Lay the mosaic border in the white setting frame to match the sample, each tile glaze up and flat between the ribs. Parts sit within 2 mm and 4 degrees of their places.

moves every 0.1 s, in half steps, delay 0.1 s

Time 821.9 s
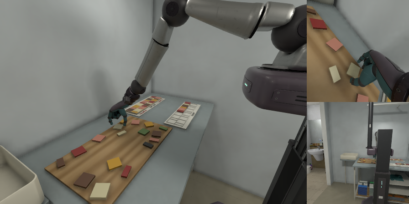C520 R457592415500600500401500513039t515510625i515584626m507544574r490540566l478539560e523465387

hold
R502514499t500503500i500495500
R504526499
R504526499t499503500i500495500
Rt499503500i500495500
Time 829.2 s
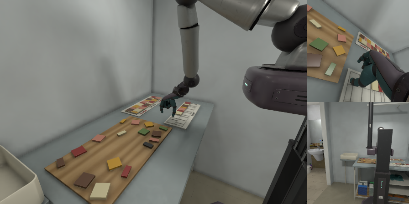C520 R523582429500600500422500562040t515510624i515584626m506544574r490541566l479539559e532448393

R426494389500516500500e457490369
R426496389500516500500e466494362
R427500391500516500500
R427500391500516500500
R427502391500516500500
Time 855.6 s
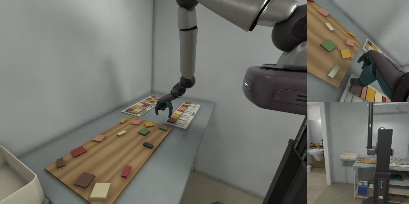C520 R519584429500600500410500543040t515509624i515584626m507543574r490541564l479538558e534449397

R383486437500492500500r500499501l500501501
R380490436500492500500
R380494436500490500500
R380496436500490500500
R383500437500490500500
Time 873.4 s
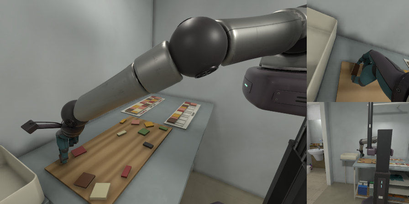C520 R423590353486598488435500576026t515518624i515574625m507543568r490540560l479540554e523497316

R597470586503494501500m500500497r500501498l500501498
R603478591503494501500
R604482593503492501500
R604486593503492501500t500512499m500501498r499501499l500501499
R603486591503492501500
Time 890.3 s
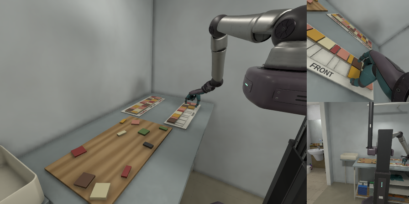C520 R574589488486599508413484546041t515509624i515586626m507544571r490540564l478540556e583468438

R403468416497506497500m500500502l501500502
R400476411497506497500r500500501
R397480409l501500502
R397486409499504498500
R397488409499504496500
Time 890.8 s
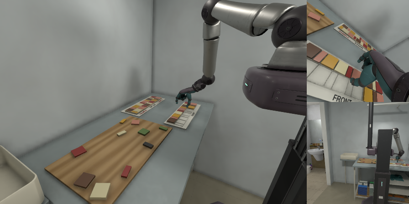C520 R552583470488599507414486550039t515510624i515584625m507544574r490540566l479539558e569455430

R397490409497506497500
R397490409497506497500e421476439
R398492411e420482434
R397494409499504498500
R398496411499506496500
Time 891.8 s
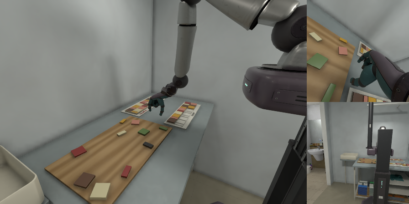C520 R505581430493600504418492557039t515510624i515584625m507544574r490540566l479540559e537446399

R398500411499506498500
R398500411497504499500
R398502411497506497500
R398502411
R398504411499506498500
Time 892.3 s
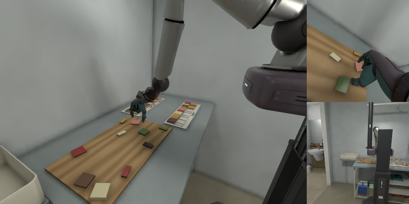C520 R482581410496600503421495561039t515510624i515584625m507544574r490540566l479540559e525447375

R398506413499506498500
R398506413499506498500
R398506413497504499500
R398508411497504499500
R398510413497504499500
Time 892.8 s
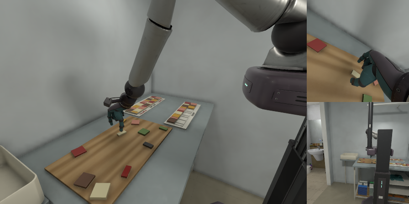C520 R458583390498600502423497564039t515510624i515584625m507544574r490540566l479540559e519456346

R398512411499504498500
R400514413499504498500e513622399
R409516420499504498500e512614433
R421518433499504498500
R442522450500504500500
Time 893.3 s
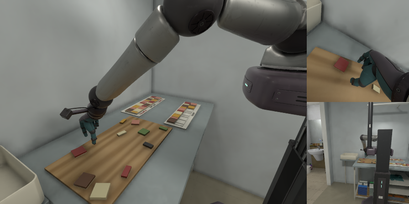C520 R436587371500600500425500567039t515510624i515584625m507544574r490540566l479540559e520479321

R458522461
R478522478
R491516490
R500510500498500501500
hold
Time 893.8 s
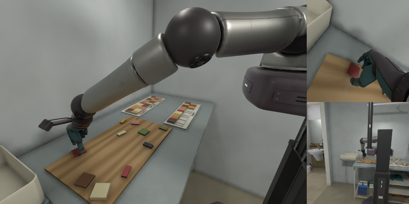C520 R428592364500600500426500568039t515510624i515584625m507544574r490540566l479540559e521493320

hold
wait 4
R503496503
hold
hold
R504498501
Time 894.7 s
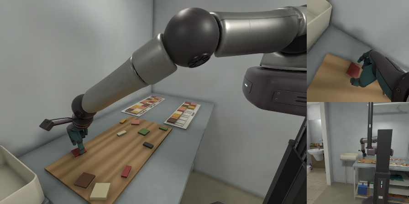C520 R428592365500600500426500568039t515510624i515584625m507544574r490540566l479540559e521493321

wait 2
R504512501t500504500i500495500
R504524501
R503524503t500504500i500495500
R503512501t500504500i500495500
Ri500495500
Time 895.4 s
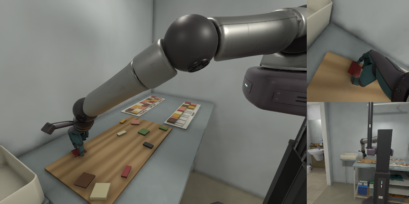C520 R428595365500600500426500568033t515513624i515580626m507544574r490540566l479540559e521496321

Rt500504500i500495500
Rt500504500i500494500
Rt501500500i500499500
Rt501503499i501495499
Rt501508499i501491498m500500497r500500498l500500498
Rt500512499i501488498r500500497
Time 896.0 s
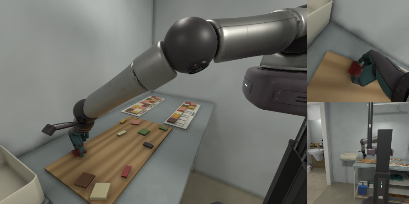C520 R429596365500600500426500568028t515516624i515574625m507544574r490540566l479540559e521496321

R503496501m500500497l501500497
R505482503t500513498i501489498m500500497r500500497
R511468509m500500497r500500497l501500498
R534456527501500502500i502488498m500500497l500500498
R560454550503498501500m500500497r500500497l500500498
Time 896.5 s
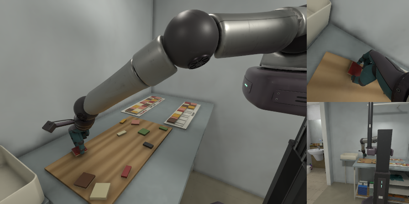C520 R429593366500600500426500568026t515518624i515574625m507544569r490540561l479540555e521494321

R588458570503496501500
R602466580503494501500m500500497r500501497l500501498
R609476584503494501500
R609480584503494501500m500500497l500501498
R609484584503496501500m500501498r499501498
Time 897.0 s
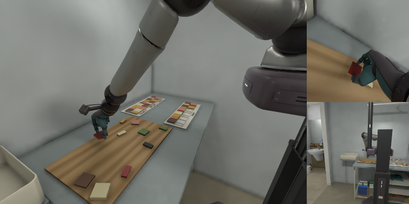C520 R449585382498600502424498565026t515518624i515574625m507544565r490541558l479541552e519470327

R609486582501496504500
R609488582501494504500
R607488585501494504500
R607490585501494502500t502512498r500502499l500501499
R609494584501494502500
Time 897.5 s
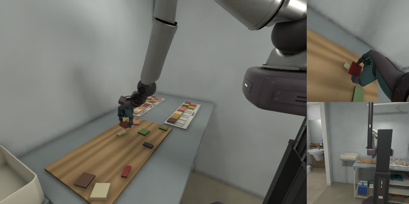C520 R473582401496600504422494562027t515518624i515574625m507545563r490542556l479541551e520451357

R609494584501494502500
R609496584501494504500
R607496585501494504500
R609498584
R610498586501496502500
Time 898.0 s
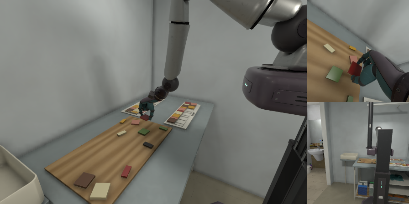C520 R497582420493600505419492558027t516518624i515574625m507545563r490543555l478542550e528446385

R610500586501494502500
R610502586501494504500e562508593
R610502586501494504500e564512587
R609502584e568514581
R609504584503496503500
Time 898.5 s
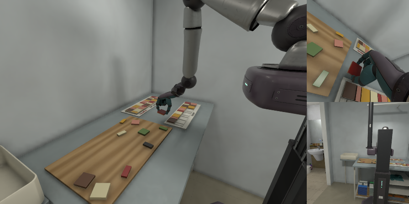C520 R521582440491599505417490555027t516518624i515574625m507545563r490543555l478542550e542447407

R609506584503494503500
R607506585
R607508583501494502500
R607508583501494504500
R609512582
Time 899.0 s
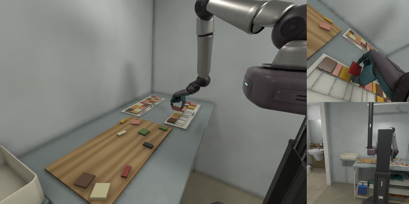C520 R545583459489599507415487551027t516518624i515574625m507545563r490543555l478542550e559451423

R606514581501496504500
R597516573501496504500
R584518565503496501500t500512498i501488498
R567520550503496501500
R550520536
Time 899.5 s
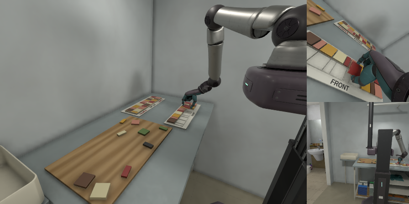C520 R564587475486599507414485548027t516518624i515574625m507545563r490543555l478542550e575460434

R530518522
R516514512
R508508504
hold
hold
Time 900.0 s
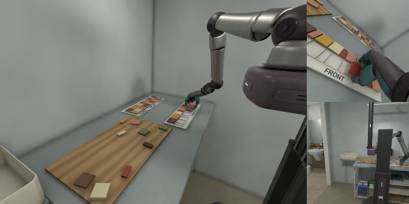C520 R571591481486599507413484547027t515518624i515574625m507545563r490543555l478542550e580466437

hold
hold
R499498496
R496498495
hold
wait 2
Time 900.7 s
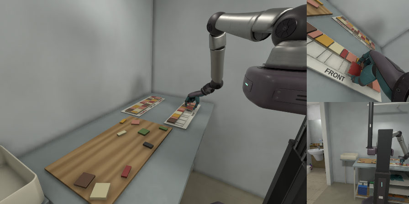C520 R571591480486599507413484547027t515518624i515574625m507545563r490543555l478542550e580466437

R501504497
R501510497500498500500
R501512497
R501508497
hold
R501502497
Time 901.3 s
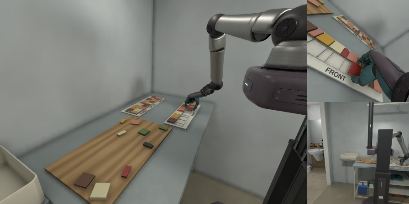C520 R571593480486599507413484546027t515518624i515574625m507545563r490543555l478542550e580468437

hold
hold
hold
R501500497t500509499i501491499
R501502497t500503500i500497500
Rt500499500i500501500
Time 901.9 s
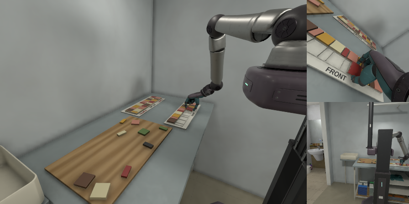C520 R571594480486599507413484546027t515518624i515574626m507545563r490543555l478542550e580468437

Rt500497500i500503500
R501498497t500495500i500505500
R501494497t500492500i500510500m500499505r500498504l500498504
R501482496t500495500i500510500m500499506l500499503
R494470494500498500500i500505500m500500506r500498507l501498506
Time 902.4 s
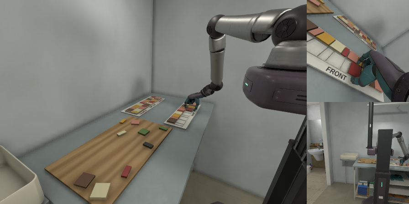C520 R571594480486599507413484546035t515512625i515580626m507545564r490543556l478541551e580469437

R474458477500490500500m499500506r500500504l501499503
R448452458499480498500i500498500m499500505r500500503l500500502
R424456441499472496500m500499504r500500502l500500502
R408464431499468496500r500500502
R400474425499466496500m500500501r500500502
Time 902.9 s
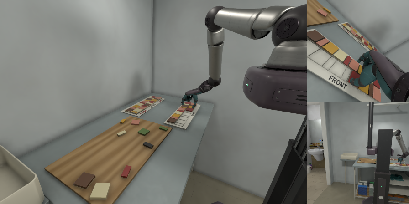C520 R564586474486599506408485537040t515509624i515584626m506544573r490541563l478540556e574460433

R399480421499464496500r500500502l500500502
R398484420499464496500
R398488420499464496500r500499501
R399490421499464496500
R397492422499466496500l501499500
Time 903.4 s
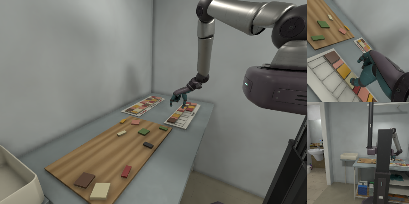C520 R541581457489599502401489511039t515509624i515584626m506544574r490541566l478540559e560453425

R397496422499466496500
R396498420501466496500
R396498420501464496500
R398498420501464496500
R399502421501464496500
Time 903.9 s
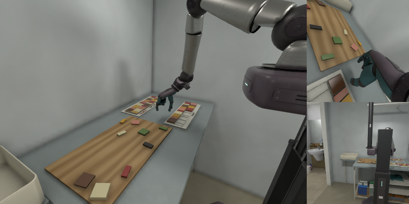C520 R517581439492600499402492484039t515509624i515584626m506544574r490540566l479539559e547451414

R399504421501466497500
R397506422501466497500
R399508421501466497500
R399510421501464496500
R399512421503464497500
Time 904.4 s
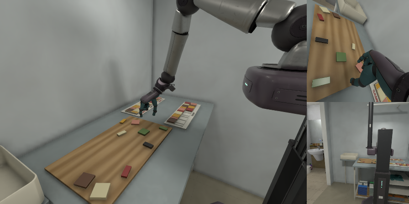C520 R494582422496600498409495458039t515509624i515584626m506544574r490540566l479539559e535453402

R399514423503466497500
R404518426503468497500
R418522434501470497500
R432524446502476499500
R452526463502482499500
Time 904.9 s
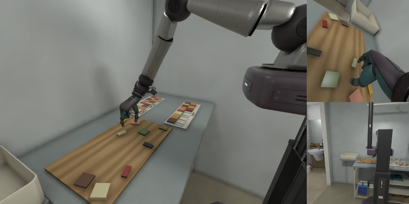C520 R472586405500600499423499436039t515509624i515584626m506544574r490540566l479539559e524462389

R469524474
R483520487500494500500
R494514496
R500508500
hold
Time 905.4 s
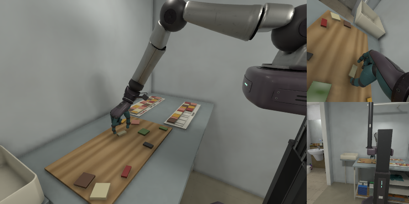C520 R465591399501600500430500429039t515509624i515584626m506544574r490540566l479539559e521470385

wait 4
R504498501
hold
R505498503
hold
hold
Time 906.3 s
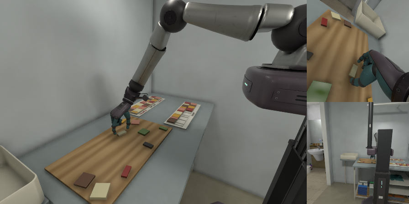C520 R465592399500600500430500429039t515509624i515584626m506544574r490540566l479539559e521470385

hold
R502514499t500504500i500496500
R502526499
R503526501t500504500i500496500
R501512502501502502500t500504500i500495500
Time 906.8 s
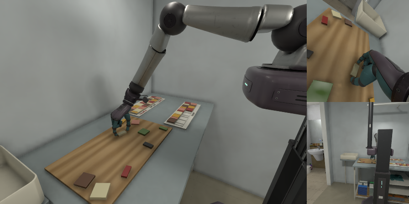C520 R465595400500600500430500429035t515513624i515580626m506544574r490540566l479539559e521472385

Rt500504500i500495500
Rt500504500i500494500
R503498501500500500500t500504500i500494500
Rt500504500i500499500
Ri500495499
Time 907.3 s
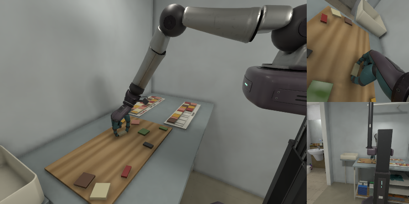C520 R465596400500600500429500430028t515516625i515575626m506544574r490540566l479539559e521474386

Rt501508499i501491498m500500498r500501498l500501498
Rt501511498i501487497m500500497r500500497l501500497
R504496499m500500497l501500497
R504484501t501513498i501488498m500500497r500500497l501500497
R508470504500502500500m500500497r500500497
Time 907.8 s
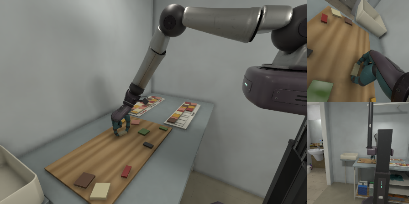C520 R465596400500600500429500430027t515517624i515573625m506544571r490540563l479539556e521474386

R530456520499510503500m500500497l500500498
R557450538499522503500m500500497r500500497l500500498
R584454559497530503500
R598462567497536503500m500500497r500501497l500501498
R606472573497538503500
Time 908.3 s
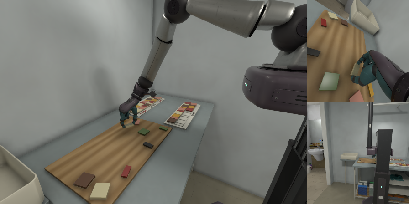C520 R475586407498600499420498440026t515517624i515573625m506544567r490540559l479539553e524462389

R608478574497538503500m500500497
R611484575497538503500m500501498r499501499l500501499
R611488575497538505500
R610490574499538504500
R608492574499536504500t500512498m500501499r500501499l500501499
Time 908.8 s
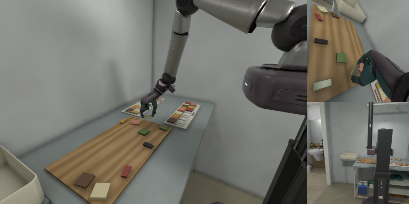C520 R499582424494600498406494466027t515517624i515573625m506545563r490541557l478541552e536453403

R610496574499536503500
R611498575499538504500
R611498575499538504500
R608500574499538504500
R610504574499538504500
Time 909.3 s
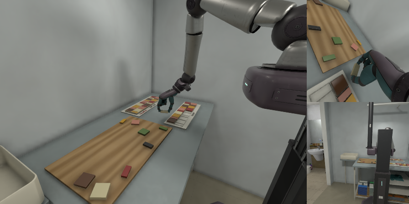C520 R523582441491600499401491495027t515518624i515574625m506546563r490542556l478542551e548451415

R609506572501538504500
R609508572501538504500
R608510572501538504500
R608514572502538506500
R603516570502536506500
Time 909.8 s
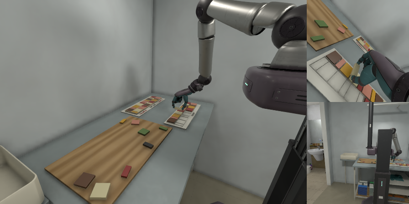C520 R547583458488599503404487525027t515518624i515574625m506546563r490542556l478542551e562454426

R591520561501532504500
R577522551503528501500
R556524536503520501500
R540522525503514501500
R523518513
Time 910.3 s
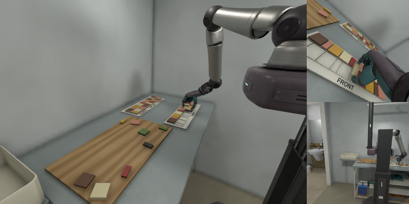C520 R565589471486599507412485545027t514518624i515574625m506545563r490542556l478542551e573461433

R512514505
R504508501500502500500
hold
hold
hold
hold
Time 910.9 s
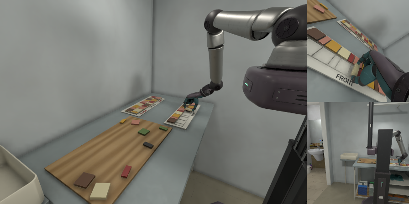C520 R567591472486599507413484547027t514518624i515574625m506546563r490542556l478542551e576464435

hold
R498498494
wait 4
R501504497
R501510496
R501512496
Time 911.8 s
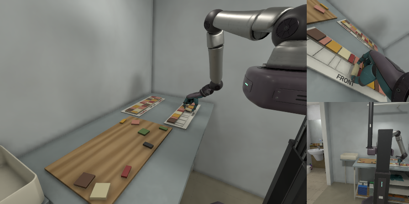C520 R567591472486599507413484547027t514518624i515574625m506546563r490542556l478542551e575464435

R501510497500502500500
R501506497
hold
hold
hold
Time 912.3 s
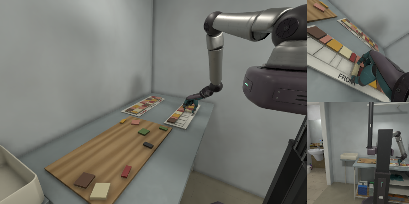C520 R567594472486599507414484548027t514518624i515574625m506546563r490542556l478542551e576466435

hold
R501500497t501506499i501494499
R501502497t500501500i500499500
Rt500498500i500502500
Rt500496500i500504500
R500500500t500492500i500510500m500499503r500499502l500499501
R499496498i500511500m500499506r500497503l501497503
R499482496t501496500i500509500r500499506l500499504
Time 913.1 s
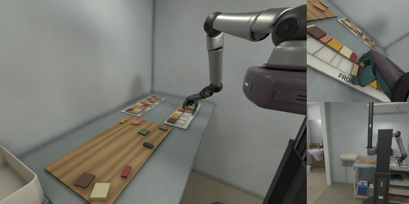C520 R567594472486599507414484548036t515512624i515581625m506545564r490541557l478541551e576466435

R496468489500496500500i500502500m500500506l500499503
R480456464500484500500i500498500m500500505r500500504l500501504
R460454435499472498500m500499505r500500502l501499504
R441458410499462496500t500501500r500500502l501499504
R433466396499456496500r500500502
